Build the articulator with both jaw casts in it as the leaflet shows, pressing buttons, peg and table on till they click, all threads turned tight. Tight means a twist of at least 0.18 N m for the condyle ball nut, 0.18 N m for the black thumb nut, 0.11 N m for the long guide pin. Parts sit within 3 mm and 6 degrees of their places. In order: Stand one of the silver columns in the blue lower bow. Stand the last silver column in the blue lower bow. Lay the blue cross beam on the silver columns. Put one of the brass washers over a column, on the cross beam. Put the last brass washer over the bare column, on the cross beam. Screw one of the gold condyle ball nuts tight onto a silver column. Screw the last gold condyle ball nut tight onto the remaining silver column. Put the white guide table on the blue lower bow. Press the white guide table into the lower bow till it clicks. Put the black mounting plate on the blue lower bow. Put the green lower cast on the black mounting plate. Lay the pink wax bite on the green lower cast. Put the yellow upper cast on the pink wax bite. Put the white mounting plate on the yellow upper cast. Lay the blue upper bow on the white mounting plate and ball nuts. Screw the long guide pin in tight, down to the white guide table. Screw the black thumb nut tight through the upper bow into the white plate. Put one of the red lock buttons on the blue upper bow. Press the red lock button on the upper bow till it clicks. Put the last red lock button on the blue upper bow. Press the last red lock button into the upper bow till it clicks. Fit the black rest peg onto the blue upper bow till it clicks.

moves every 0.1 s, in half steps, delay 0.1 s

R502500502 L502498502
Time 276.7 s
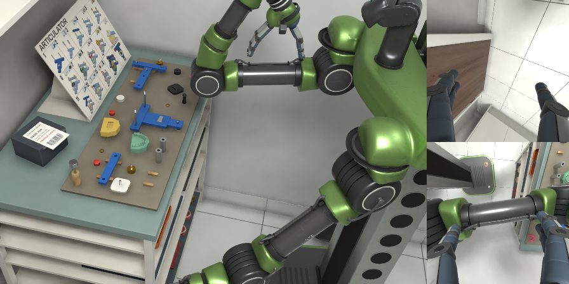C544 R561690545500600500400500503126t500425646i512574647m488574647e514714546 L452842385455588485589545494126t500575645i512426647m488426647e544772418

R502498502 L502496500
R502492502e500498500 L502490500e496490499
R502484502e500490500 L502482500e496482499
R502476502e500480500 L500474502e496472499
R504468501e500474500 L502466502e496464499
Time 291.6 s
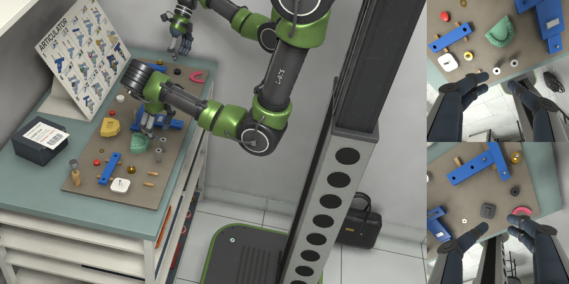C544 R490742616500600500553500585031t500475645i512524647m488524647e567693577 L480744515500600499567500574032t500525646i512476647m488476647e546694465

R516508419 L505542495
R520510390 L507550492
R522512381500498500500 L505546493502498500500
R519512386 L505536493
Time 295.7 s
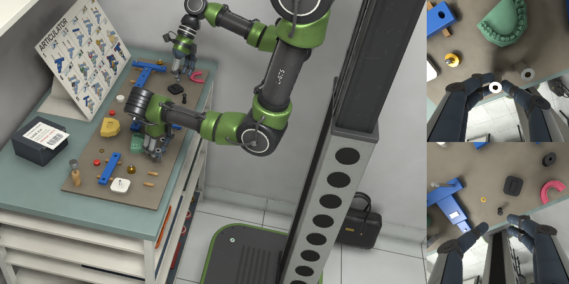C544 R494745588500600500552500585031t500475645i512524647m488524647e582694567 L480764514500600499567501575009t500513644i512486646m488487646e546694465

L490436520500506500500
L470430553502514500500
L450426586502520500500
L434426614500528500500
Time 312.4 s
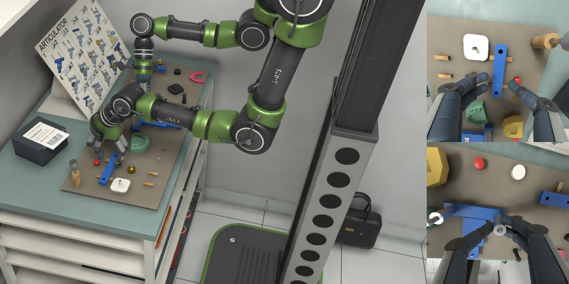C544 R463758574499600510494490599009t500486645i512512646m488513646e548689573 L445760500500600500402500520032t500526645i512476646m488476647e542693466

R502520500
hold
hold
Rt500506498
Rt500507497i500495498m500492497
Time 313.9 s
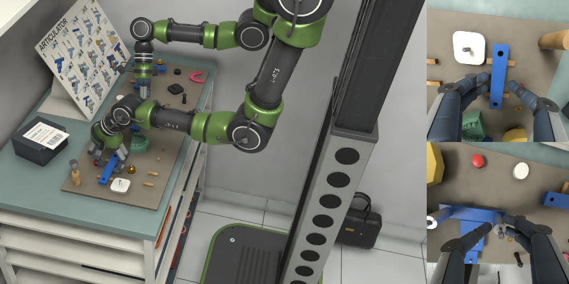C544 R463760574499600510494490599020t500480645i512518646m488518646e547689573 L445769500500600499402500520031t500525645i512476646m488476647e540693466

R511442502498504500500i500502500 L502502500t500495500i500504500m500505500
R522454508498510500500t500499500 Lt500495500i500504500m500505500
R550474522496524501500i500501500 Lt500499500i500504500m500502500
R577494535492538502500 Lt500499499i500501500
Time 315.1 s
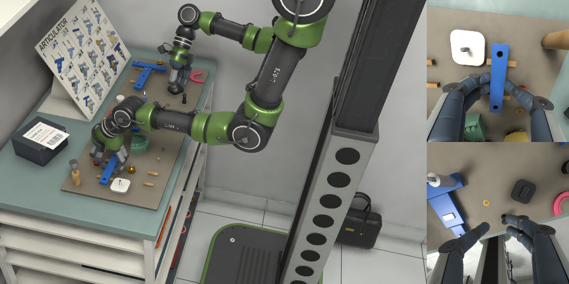C544 R492755587500600500543500590027t500477645i512521647m488522647e579694568 L445770500500600499402500520019t500518645i512481646m488482647e540693467

hold
hold
hold
Rt500499500i500501500m500501500
Rt500492502i500508502m500508502
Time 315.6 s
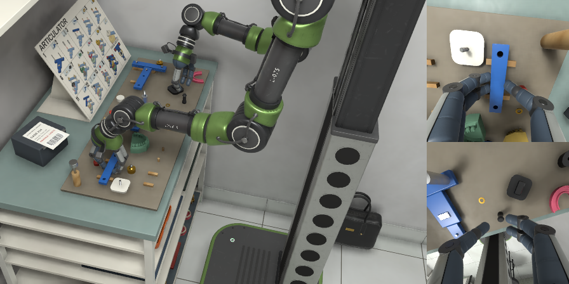C544 R494755588500600499544500590027t500477645i512522647m488522647e580694568 L445770500500600499402500520019t500518645i512482646m488482647e540693467

Rt500476505i500525504m500524504
Rt500463503i500541502m500541502
Rt500457498i500542498m500542498
Rt500469496i500531496m500531496
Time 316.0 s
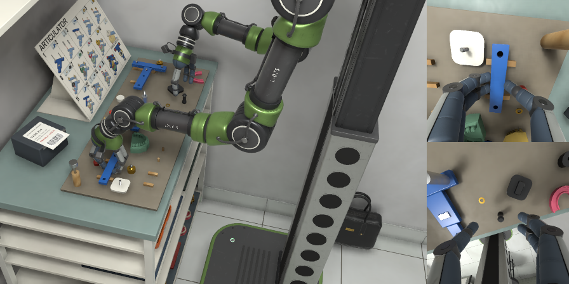C544 R494755588500600499544500590084t500449650i512551651m488551651e580694568 L445770500500600499402500520019t500518645i512482646m488482647e540693467

hold
hold
Rt500498499
Rt500503499i500496499m500497499 L502496500
Rt500512500i500488500m500489500 L502480502
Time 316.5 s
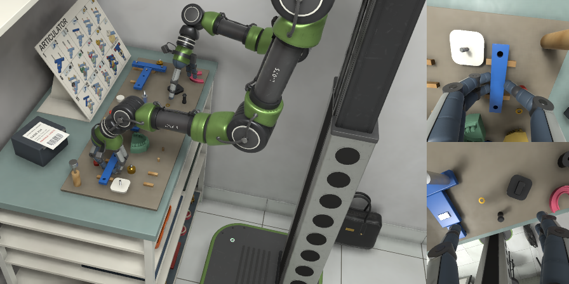C544 R494755588500600500544500590126t500425646i512574647m488573647e580694568 L445770500500600499402500520019t500518645i512482646m488482647e540693467

L503462505
Rt500511500i500489500m500489500 L510436527
Rt500510499i500490499m500490499 L517418552
Rt500510499i500490499m500490499 L525410583
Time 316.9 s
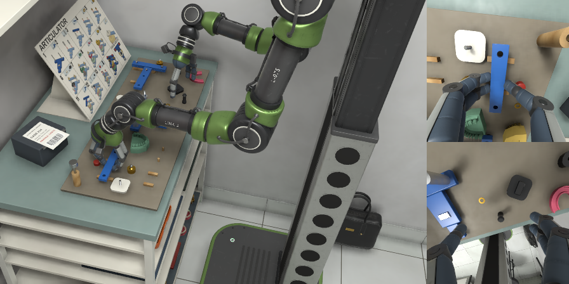C544 R494755588500600500544500590107t500437646i512561647m488562647e580694568 L445766502500600499402500520019t500518645i512482646m488482647e541693466

Rt500511500i500489500m500489500 L531410608
Rt500512499i500489499m500488499 L536420625
Rt500504500i500497500m500497500 L539430637
Rt500502500i500498500m500498500 L540444645502500500500
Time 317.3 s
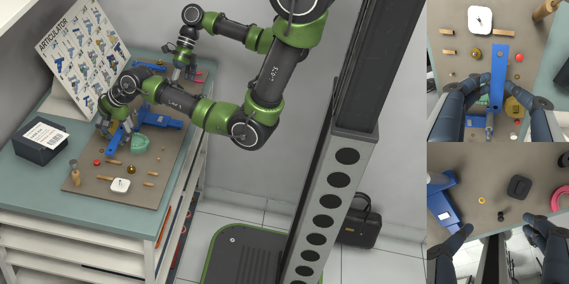C544 R494755588500600500544500590081t500450645i512548646m488549647e580694568 L449752517500600499402500520019t500518645i512482646m488482647e540693469

Rt500504500i500496500m500497500 L541456649
Rt500510500i500492500m500492500 L543472648
Rt500502500i500498500m500499500 L542486644
Rt500500499i500499499m500499499 L539502629
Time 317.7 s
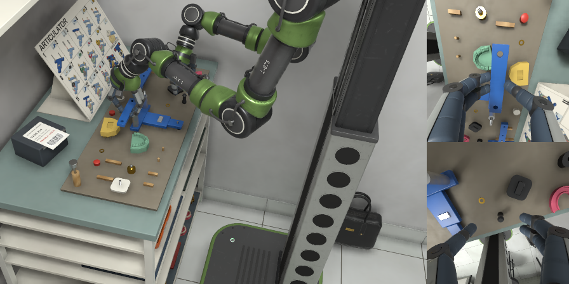C544 R494755588500600500544500590070t500456645i512543646m488544646e580694568 L455744540500600500402500520019t500518645i512482646m488482647e536691478

Ri500501499 L531514610
Rt500499499 L523520579
L517520554
L510514529
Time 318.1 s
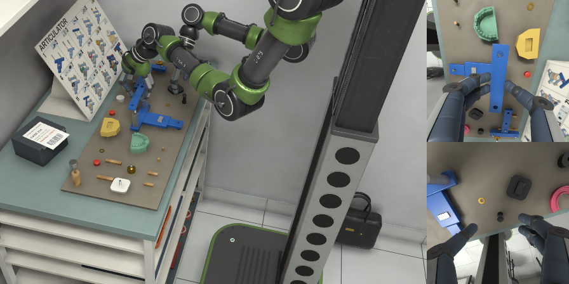C544 R494755588500600499544500590069t500456644i512543645m488543646e580694568 L460746559500600499402500520019t500518645i512482646m488482647e532688488

hold
hold
hold
hold
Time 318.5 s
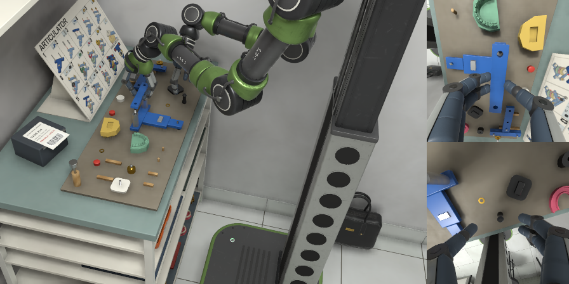C544 R494755588500600499544500590070t500456644i512543645m488543645e580694568 L461748563500600500402500520019t500518645i512482646m488482647e531687491

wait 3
Lt500489496i500511496
L501498496
L501498494
hold
hold
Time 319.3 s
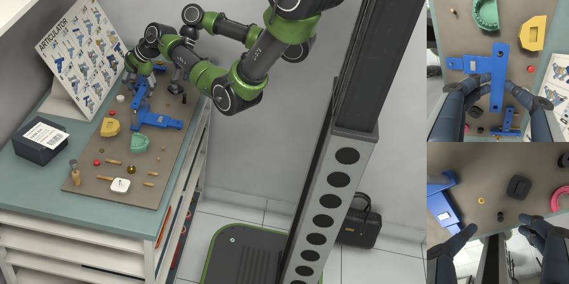C544 R494755588500600499544500590070t500456644i512543645m488543645e580694568 L461748562500600500402500520019t500518645i512482646m488482646e531687490

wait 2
L500500500
L500502500498502498500
L500506500497504496500
L502510500497504496500
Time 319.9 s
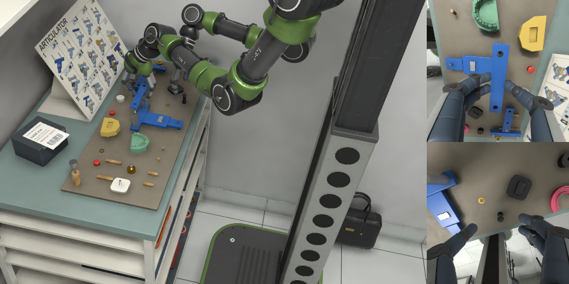C544 R494755588500600499544500590070t500456644i512543645m488543645e580694568 L460748562500600499402501521019t500518645i512482646m488482646e531687491

L502512498
L502514498
L502514498
L502514498
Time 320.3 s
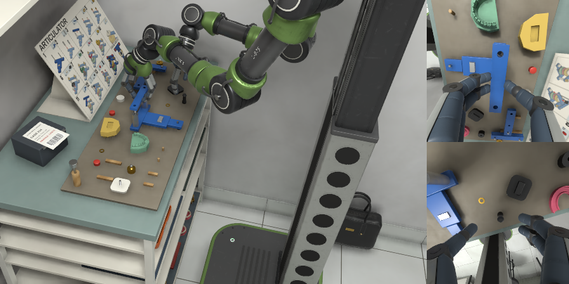C544 R494755588500600499544500590070t500456644i512543645m488543645e580694568 L460750562502600498403502522019t500518645i512482646m488482646e530686491

L502514498
L502514498
L502514498
L502514498
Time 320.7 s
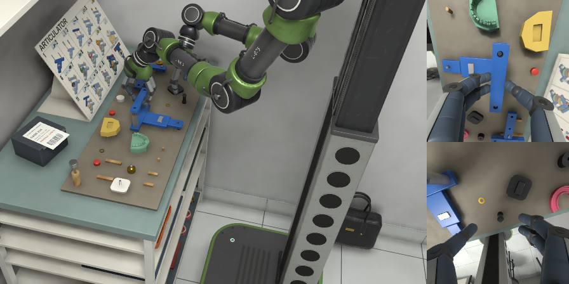C544 R494755588500600499544500590070t500456644i512543645m488543645e580694568 L460753562502600498403502522019t500518645i512482646m488482646e530686492

L502514498
L502514498
L502498498
hold
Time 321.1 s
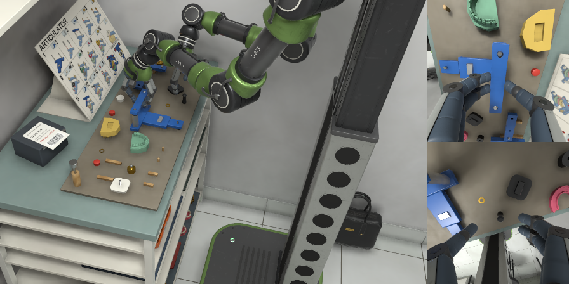C544 R495755588500600499544500590070t500456644i512543645m488543645e580694568 L460754562502600499403502522018t500518645i512482646m488482646e529686492

hold
hold
hold
hold
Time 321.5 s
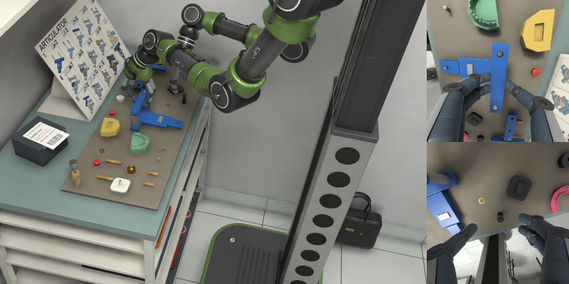C544 R494755588500600499544500590070t500456644i512543645m488543645e580694568 L460754562502600498403502522019t500518645i512482646m488482646e529686492

Rt500501499i500499499m500499499 L502500498
Rt500502500i500499500m500499500 L502506498
Rt500506500i500496500m500495500 L502514498
Rt500501500i500499500m500499500
Rt500505499i500496499m500496499
Rt500509498i500493499m500493499
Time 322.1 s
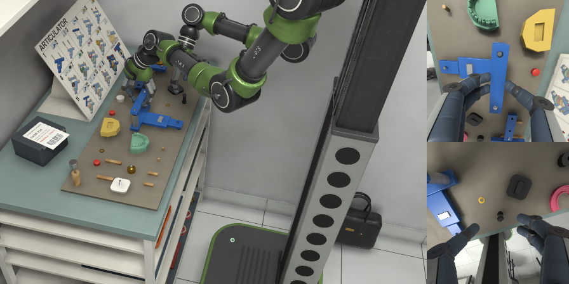C544 R495755588500600499544500590063t500460644i512540645m488540645e580694568 L460755562501600499403502522018t500518645i512482646m488482646e529686492

Rt500511498i500492499m500492499 L502512498
Rt500496497i500502497m500502497
Rt500495500i500503500m500503500
Rt500494495i500504495m500504495 L504508497
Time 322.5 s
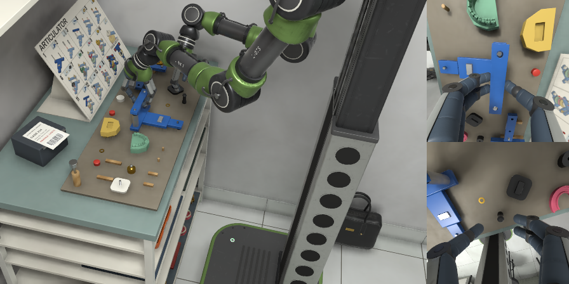C544 R494755588500600499544500590053t500465641i512535643m488535643e580694568 L460755563502600499403502522018t500518645i512482646m488482646e529685492

Rt500507488i500493488m500493488 L504496497
Ri500491488m500492488 L504482497
Rt500509492i500491492m500491492 L502470498
Rt500498500i500502500m500503500 L502460500
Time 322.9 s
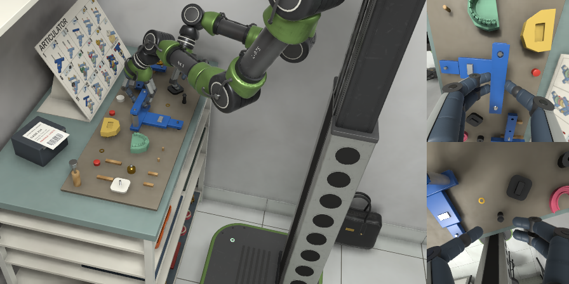C544 R494755588500600499544500590043t500469631i512530632m488530632e580694568 L460754562502600498403502522019t500518645i512482646m488482646e529686492

Rt500505498i500496498m500496498 L504464497500500502500
Rt500502499i500498499m500498499 L505472497503500504500
Rt500506497i500495497m500494497
Rt500502500i500497500m500497500
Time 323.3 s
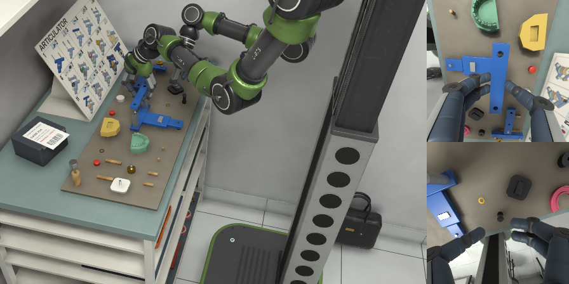C544 R494755588500600499544500590037t500473629i512527630m488527631e580694568 L461749562501600499403501522019t500518645i512482646m488482646e530686491

Rt500503500i500498500m500498500 L502496498
Rt500500501i500499501
Rt500503499i500498499m500498499
Rt500499500i500500501m500499500
hold
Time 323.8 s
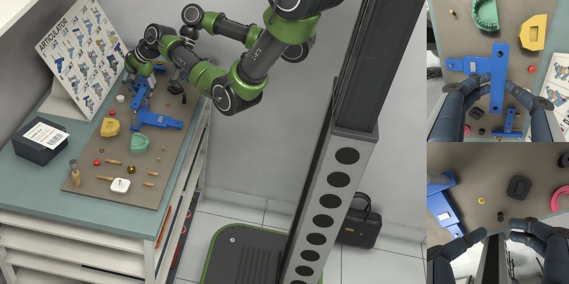C544 R494755588500600499544500590031t500476629i512524630m488524630e580694568 L461749562500600499403501522019t500518645i512482646m488482646e531687490

Ri500501501m500501501
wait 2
L502500500
L502504500498500498500
L502508500498502498500
L502510500
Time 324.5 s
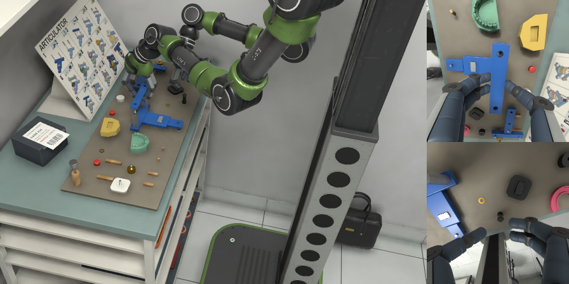C544 R494755588500600499544500590033t500474629i512525631m488524631e580694568 L461749562501600499403501522019t500518645i512482646m488482646e531687491

L500512500
L502514498
L502514498
L502514498
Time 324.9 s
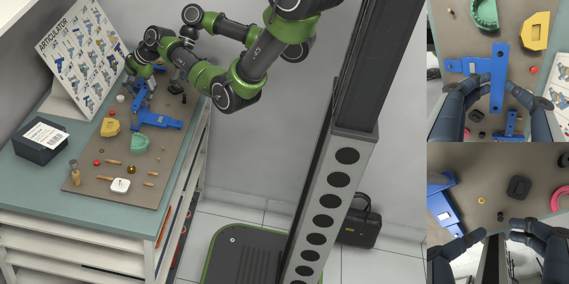C544 R494755588500600499544500590033t500474629i512525631m488524631e580694568 L461751563501600498403502523019t500518645i512482646m488482646e530686491

L502512498
L502498498
hold
hold
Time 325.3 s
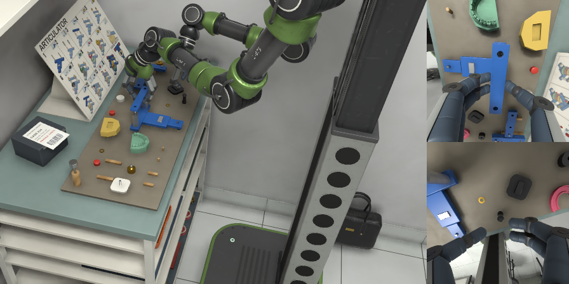C544 R495755588500600499544500590033t500474629i512525631m488524631e580694568 L461752563501600498403501523019t500518645i512482646m488482646e530686492

hold
hold
hold
hold
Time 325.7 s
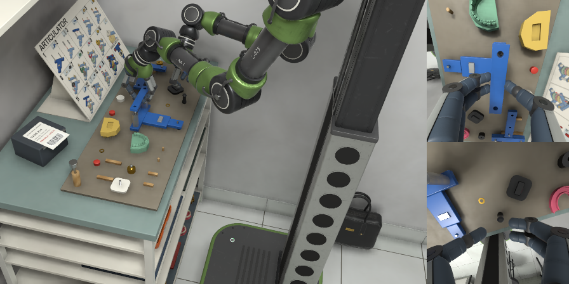C544 R494755588500600499544500590033t500474629i512525631m488524631e580694568 L461752563501600498403502523019t500518645i512482646m488482646e530686492

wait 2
L502498500500502500500
hold
L502500500
L502504498
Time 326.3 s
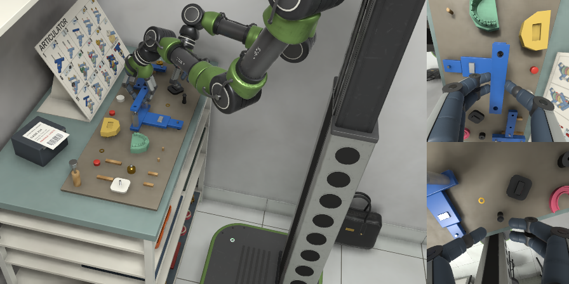C544 R494755588500600499544500590033t500474629i512525631m488524631e580694568 L461752563501600498403502524019t500518645i512482646m488482646e530686492

L502508498t500490497i500512495
L502512498
L502498498
hold
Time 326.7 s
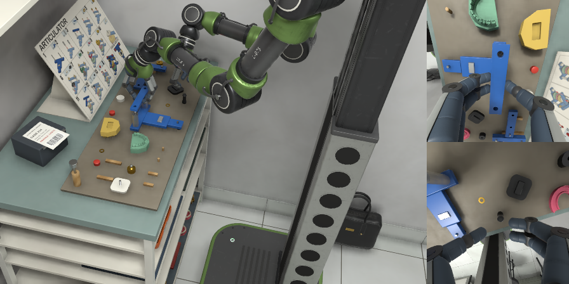C544 R495755588500600499544500590033t500474629i512525631m488524631e580694568 L461752563501600498403501524018t500518645i512482645m488482646e530686492

hold
hold
hold
hold
